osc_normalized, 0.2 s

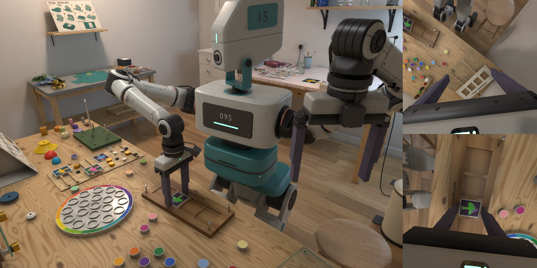R 362 -56 29, 0 0 -100, 100 -5 0, 70. L 383 394 298, 0 -1 -100, -59 81 -1, 128. Base. Camera 907 479 617, -71 -55 -43, -60 80 -3

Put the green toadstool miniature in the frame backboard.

[-0.001, -0.002, 0.000, 0.000, 0.000, 0.000, -0.14, 0.000, 0.000, 0.000, 0.000, 0.000, 0.000, -1.00, 0.000, 0.000, 0.000]
